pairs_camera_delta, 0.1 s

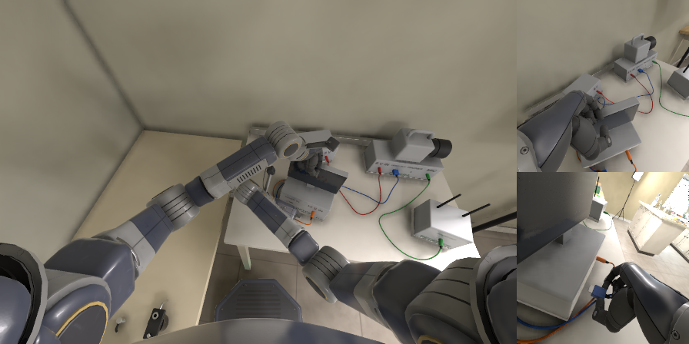R 111 157 774, 18 34 92, 88 36 -30, 8, tips 19 30 107, 19 62 108, 6 46 63, -10 43 56, -22 42 51. L 192 -2 647, 36 72 59, -43 69 -59, 2, tips 17 -33 106, 19 -57 105, 7 -43 74, -10 -40 66, -21 -39 59. Base. Head 0 56. Camera 778, 0 -56 -83

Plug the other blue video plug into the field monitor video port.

R: position x=+0 y=-3 z=+1 rotation rx=+0.4 ry=-0.8 rz=+0.5 grip=-8 thumb thumb_x=-1 thumb_y=+9 thumb_z=-5 index index_x=+1 index_y=-11 index_z=-6 middle middle_x=+0 middle_y=+0 middle_z=+0 ring ring_x=+0 ring_y=+0 ring_z=+0 little little_x=+1 little_y=+0 little_z=+0 | L: position x=-2 y=+12 z=+12 rotation rx=-1.9 ry=-1.1 rz=+0.8 grip=+5 thumb thumb_x=+1 thumb_y=+0 thumb_z=+0 index index_x=-3 index_y=-9 index_z=+7 middle middle_x=+0 middle_y=+0 middle_z=+0 ring ring_x=+0 ring_y=+0 ring_z=+0 little little_x=+0 little_y=+0 little_z=+0 | base forward=+0 left=+0 turn_left=+0.0
